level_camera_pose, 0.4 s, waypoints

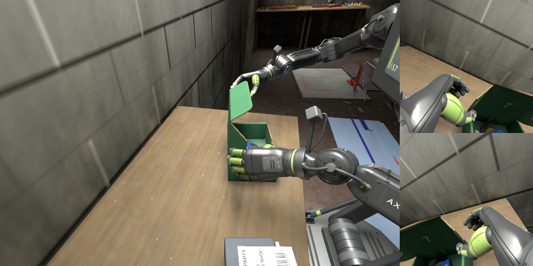R 143 381 810, -42 45 -79, -89 -4 45, 44, tips 15 17 125, 21 76 126, 4 76 126, -12 78 122, -28 79 109. L 96 384 465, -21 48 85, 97 4 22, 44, tips 15 -17 124, 21 -77 125, 4 -77 125, -13 -77 122, -28 -79 109. Base. Camera 1356, -4 56 83, 100 6 0
R536595453458545421411496545044t500500500i500500500m500500500r500500500l500500500 L524596366479548585597504522044t500500500i500500500m500500500r500500500l500500500 B500500500

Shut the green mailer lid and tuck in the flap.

R532594455472549417404494529044 L521595366494552585600506503044i500499500m500499501
